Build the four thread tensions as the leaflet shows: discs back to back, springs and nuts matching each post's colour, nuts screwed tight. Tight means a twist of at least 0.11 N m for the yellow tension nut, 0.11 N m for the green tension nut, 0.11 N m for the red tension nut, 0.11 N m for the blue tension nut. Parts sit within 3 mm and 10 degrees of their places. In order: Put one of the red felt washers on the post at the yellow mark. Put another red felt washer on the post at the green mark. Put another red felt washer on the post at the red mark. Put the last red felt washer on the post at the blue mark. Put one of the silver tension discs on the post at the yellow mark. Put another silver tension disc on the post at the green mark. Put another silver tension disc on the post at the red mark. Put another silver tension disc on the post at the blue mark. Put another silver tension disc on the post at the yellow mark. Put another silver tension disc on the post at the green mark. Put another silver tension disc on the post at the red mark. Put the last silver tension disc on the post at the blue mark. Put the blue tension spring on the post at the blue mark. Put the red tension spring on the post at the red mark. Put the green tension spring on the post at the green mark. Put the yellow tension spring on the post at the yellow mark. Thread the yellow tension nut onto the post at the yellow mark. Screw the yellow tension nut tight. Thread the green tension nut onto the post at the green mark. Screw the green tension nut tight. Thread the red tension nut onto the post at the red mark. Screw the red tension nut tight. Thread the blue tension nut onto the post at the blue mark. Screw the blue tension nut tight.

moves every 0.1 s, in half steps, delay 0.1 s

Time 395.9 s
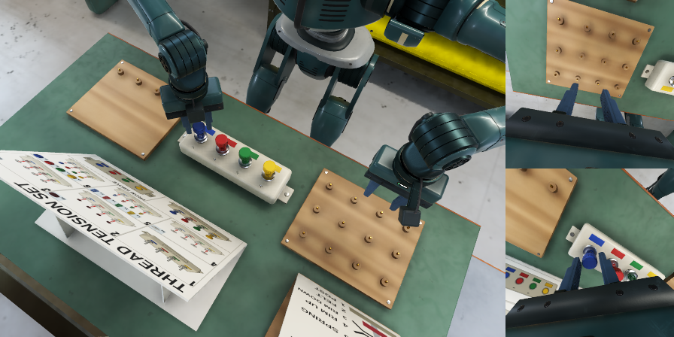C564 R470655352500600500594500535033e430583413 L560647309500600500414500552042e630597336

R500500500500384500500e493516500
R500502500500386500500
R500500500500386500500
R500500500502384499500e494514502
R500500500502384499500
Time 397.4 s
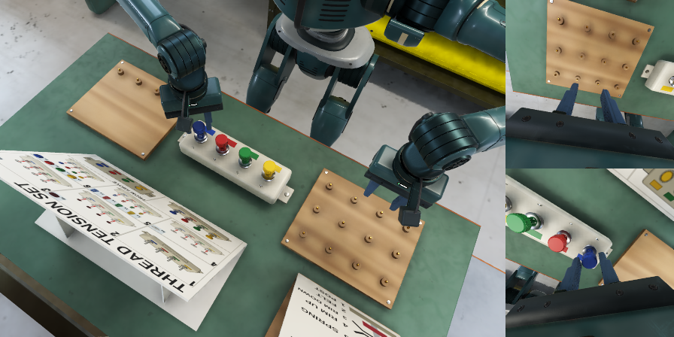C564 R470655352500600500407500463027e426595413 L560647309500600500414500552042e630597336

R500500500501546502500
R500500500500590500500
R500500500500610500500e503486500
R500500500500614500500
R500500500500614500500
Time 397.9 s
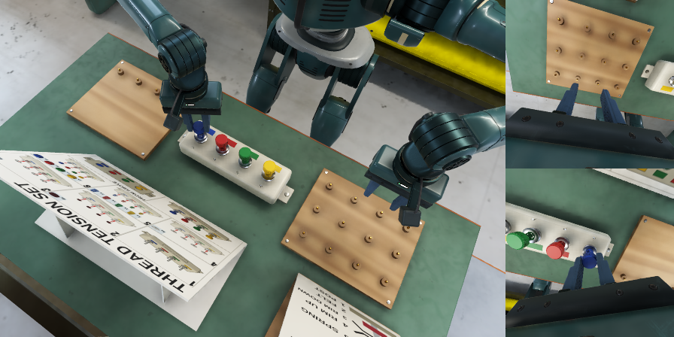C564 R470655352500600500402500522025e426593413 L560647309500600500414500552042e630596336

R499500498500614500500
R499500498500614500500e504482502
R497500500500614500500
R497500500501616502500
R498500501501614502500
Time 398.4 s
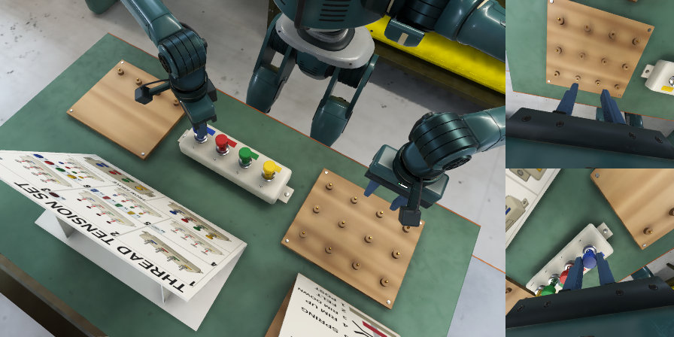C564 R470655352500600500469500595025e427590413 L560647309500600500414500552042e630597336

R498500501500614500500e506482501
R498500501500614500500
R498500501501616502500
R498500501501614502500
R498500501501614502500e509480498
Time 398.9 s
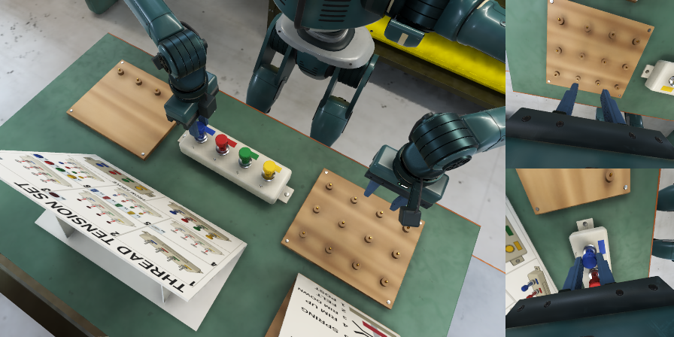C564 R470655352500600500558500581025e428586413 L560647309500600500414500552042e630597336

R498500501500614500500
R498500501500614500500
R498500501501614502500e512476499
R500500503501614502500
R500500503500614500500
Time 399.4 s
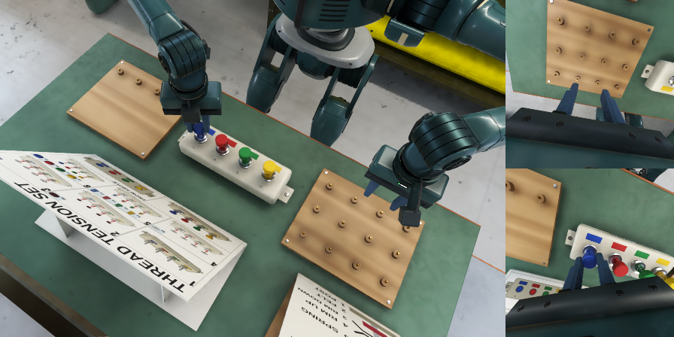C564 R470655352500600500600500491025e430582413 L560647309500600500414500552042e630596336

R500500503500614500500
R501500502501614502500e516474498
R501500502500614500500
R501500502500614500500
R501500502500614500500e522472499
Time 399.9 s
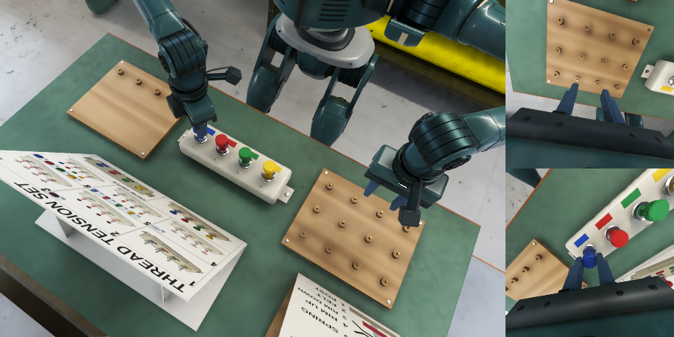C564 R470655352500600500543500410025e434576413 L560647309500600500414500552042e630596336

R501500502500614500500
R501500502502614499500
R502500499500606500500
R502498499500568500500
R502498499500526500500
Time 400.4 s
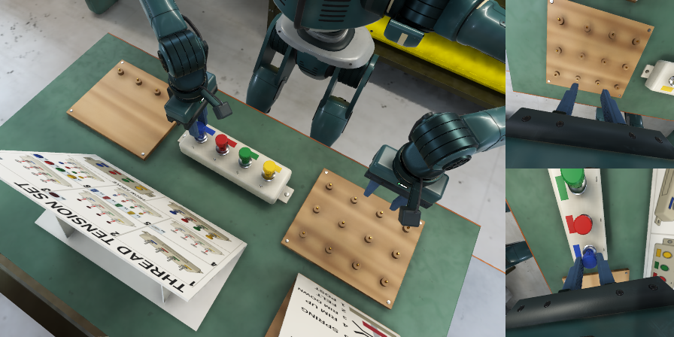C564 R470656352500600500446500416025e439569413 L560647309500600500414500552042e630597336

hold
hold
R502498499500496500510
R502498499500486500508
R500500500500450500500
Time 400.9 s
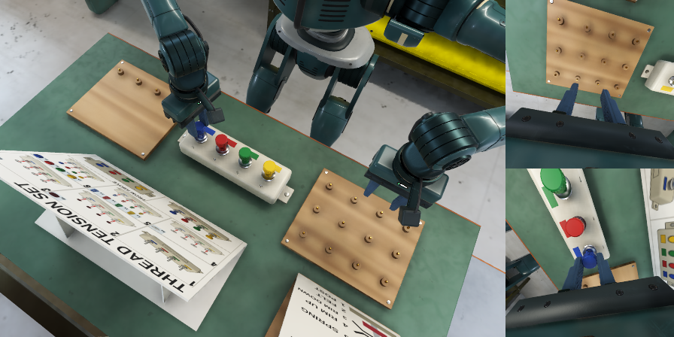C564 R470655352500600500438500421034e440568413 L560647309500600500414500552042e630597336

R498502501502410499500
R498502501502390499500
R499500498500386500500
R500500500498386501500e486520501
R500500500500386500500
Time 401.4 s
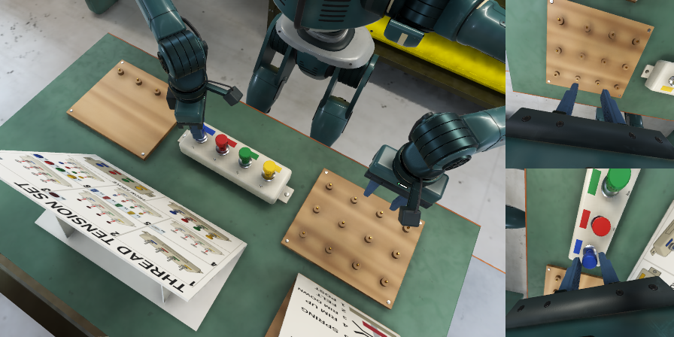C564 R470655352500600500518500402033e434575413 L560647309500600500414500552042e630597336

R500500500500386500500
R498502501500386500500
R498502501500386500500
R500500500500386500500e490518500
R502500499500386500500
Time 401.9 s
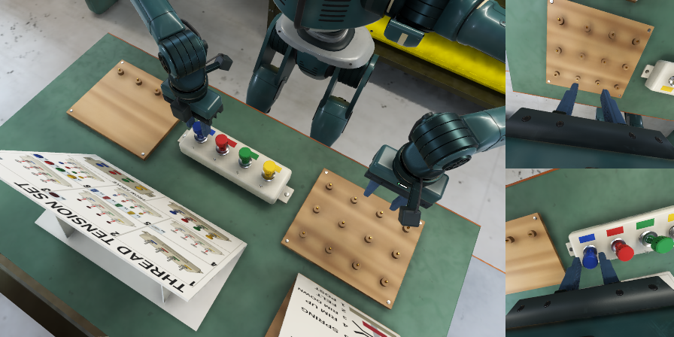C564 R470655352500600500590500456033e431580413 L560647309500600500414500552042e630597336

R500500500500386500500
R500500500500386500500
R500500500500386500500
R500500500502386499500e494514499
R500500500502386499500
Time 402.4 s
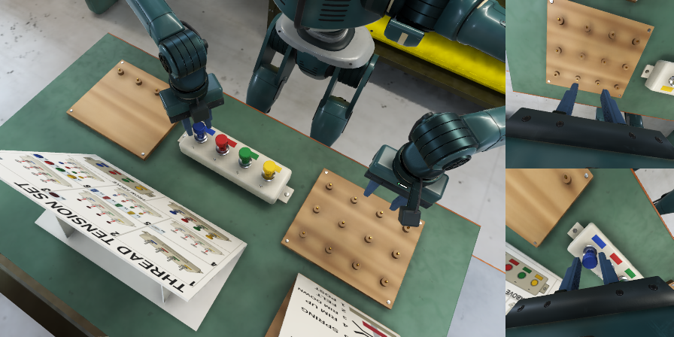C564 R470655352500600500584500554033e429585413 L560647309500600500414500552042e630596336

R500500500500386500500
R500502500500386500500
R500500500500386500500
R500500500500384500500e497512500
R500500500500386500500
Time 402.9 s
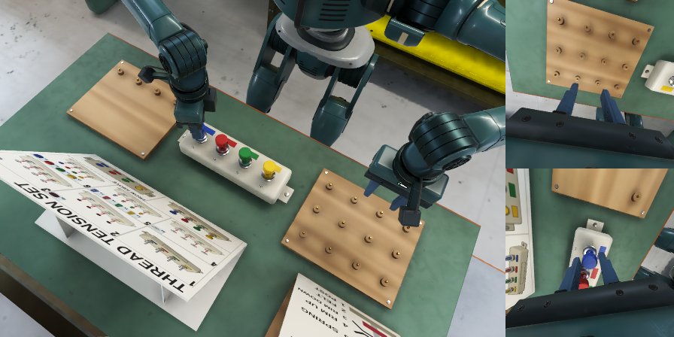C564 R470655352500600500496500600033e427590413 L560647309500600500414500552042e630596336

R500500500500386500500
R500500500502386499500
R500502500502386499500e499508498
R500500500500388500500
R500500500500386500500
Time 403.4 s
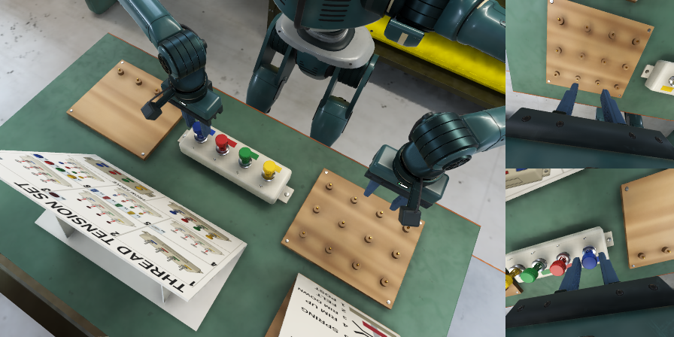C564 R470655352500600500412500547033e426593413 L560647309500600500414500552042e630596336

R500500500500386500500
R500500500500394500487
R500500500500434500500
R500500500500486500500
R500500500500546500500e501490502
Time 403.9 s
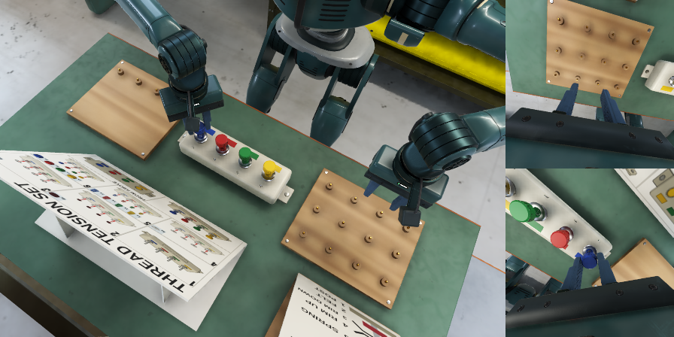C564 R470655352500600500408500460025e426596413 L560647309500600500414500552042e630596336

R500500500500590500500
R500500500500610500494
R500500500500614500500
R500500500500614500500e504484499
R500500500500614500500
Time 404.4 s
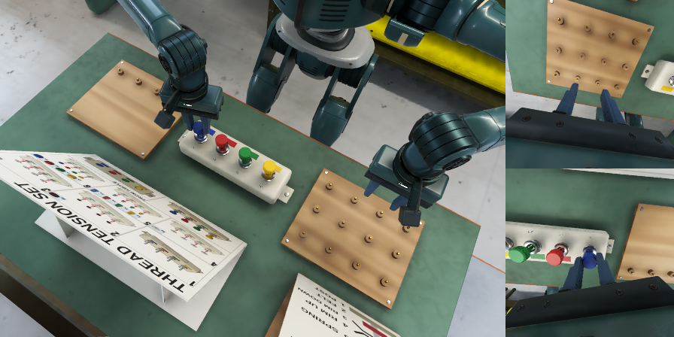C564 R470655352500600500409500541025e426593413 L560647309500600500414500552042e630596336

R498500501500614500500
R498500501500616500500
R498500501500616500500e506480501
R498500501501614502500
R498500501501612502500
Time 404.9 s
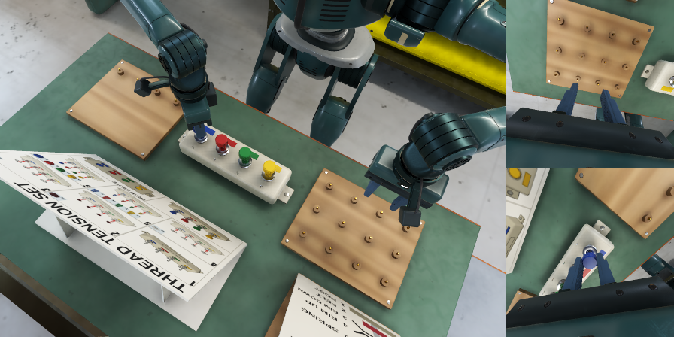C564 R470655352500600500480500598025e427590413 L560647309500600500414500552042e630596336

R498500501500614500500
R498500501500616500500
R498500501501616502500e507480500
R498500501501614502500
R498500501500614500500
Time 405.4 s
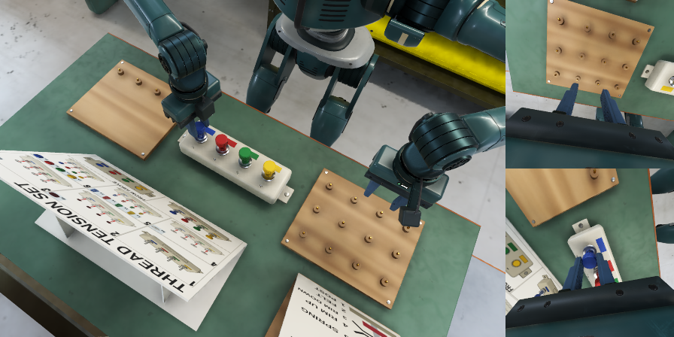C564 R470656352500600500580500560025e429585413 L560647309500600500414500552042e630596336

R498500501500614500500e510480500
R498500501501614502500
R498500501501614502500
R498500501500614500500
R501500502500614500500e513476498
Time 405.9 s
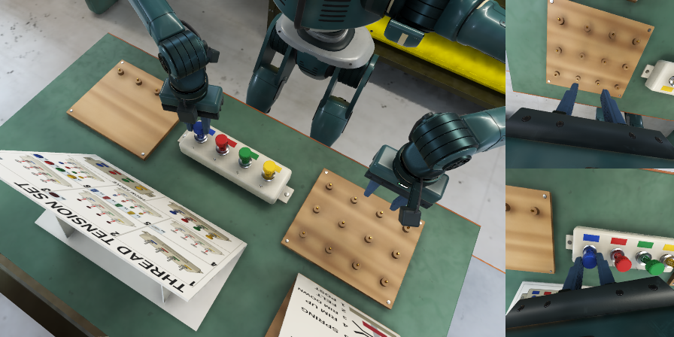C564 R470656352500600500592500461025e431580413 L560647309500600500414500552042e630597336

R501500502501614502500
R501500502500614500500
R501500502500614500500
R500500500500614500500e520472497
R500500500500614500500
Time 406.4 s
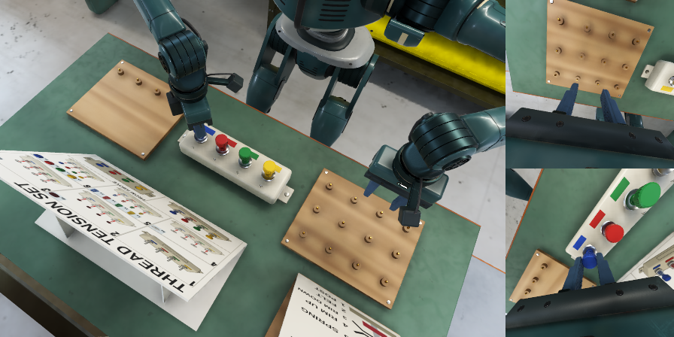C564 R470656352500600500524500403025e434575413 L560647309500600500414500552042e630596336

R500500500500612500500
R500498500500606500500
R500498500500568500500
hold
R500498500500504500500
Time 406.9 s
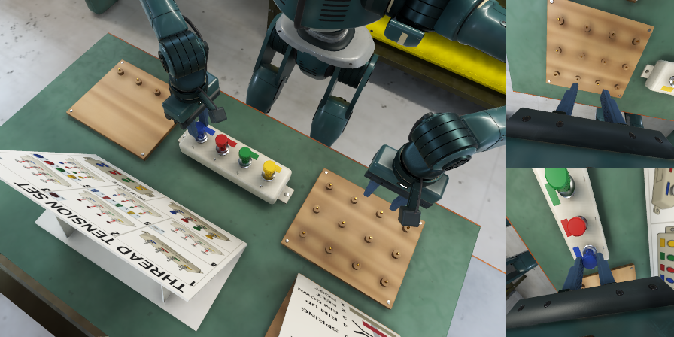C564 R470656352500600500438500421025e439569413 L560647309500600500414500552042e630596336

hold
R500498500500500500510
R500498500500498500508
R500498500500488500500
R500500500500452500500
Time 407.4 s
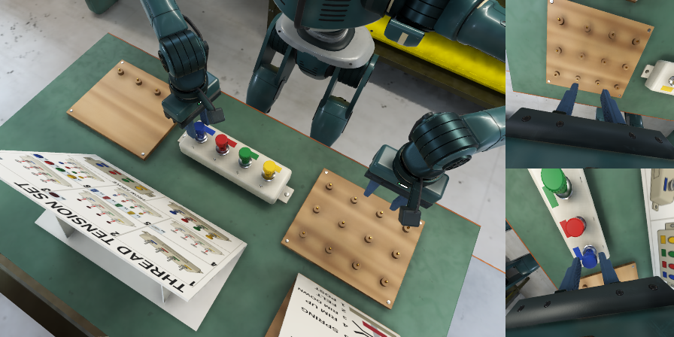C564 R470655352500600500440500420033e439569413 L560647309500600500414500552042e630596336

R500502500500414500500
R500502500500394500500
R500502500500392500500
R500500500500392500500
R500500500500392500500e490518500
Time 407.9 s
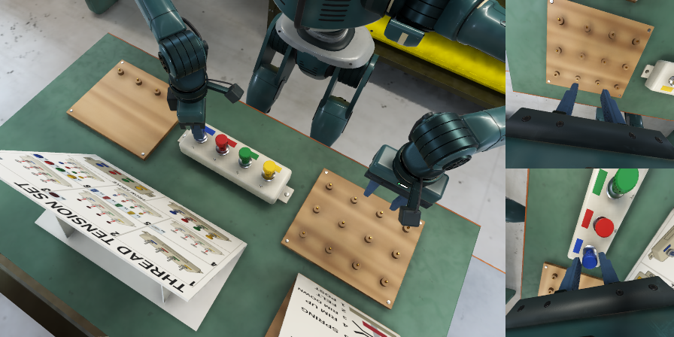C564 R470656352500600500524500403033e434576413 L560647309500600500414500552042e630596336

R500500500501392502500
R500500500500392500500
R498500501500392500500
R498500501500392500500
R500500500500392500500
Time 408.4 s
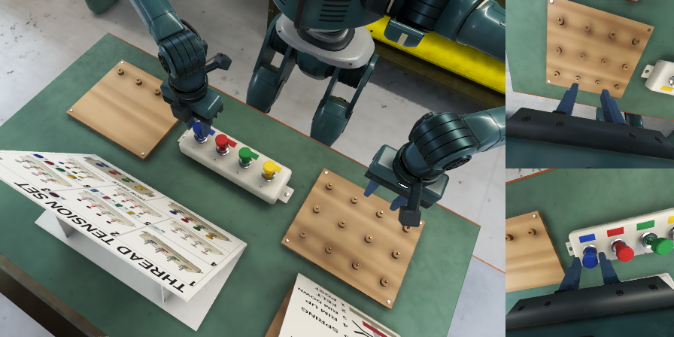C564 R470655352500600500594500467033e431581413 L560647309500600500414500552042e630597336

R500502500500392500500
R500502500500390500500e494514499
R500500500500392500500
R502500499500392500500
R500500500500390500500
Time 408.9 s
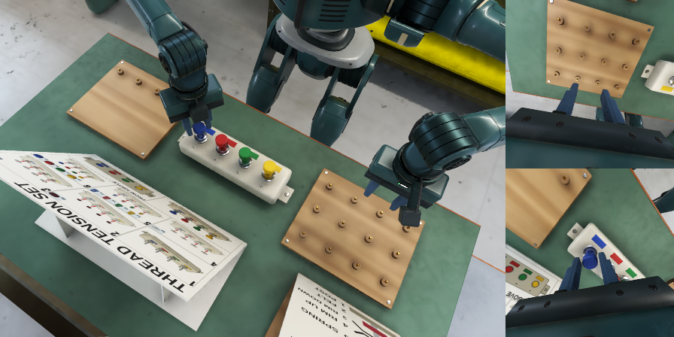C564 R470656352500600500580500560033e429586413 L560647309500600500414500552042e630597336

R500500500500390500500
R500500500502392499500e498512497
R500502500502392499500
R500500500500392500500
R500500500500392500500
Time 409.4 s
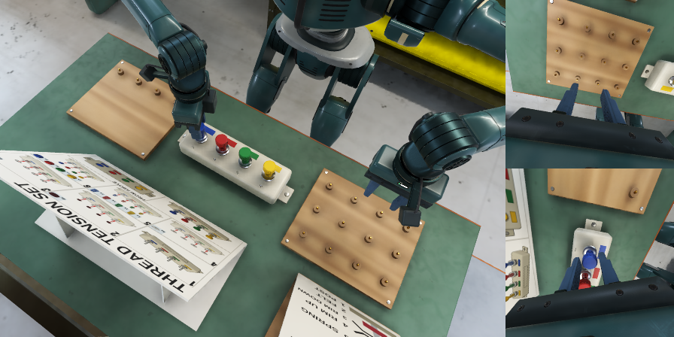C564 R470656352500600500493500600033e427590413 L560647309500600500414500552042e630596336

R500500500500398500481
R500500500500438500500
R500500500500486500500
R501500502500544500500e503488500
R501500502500586500500
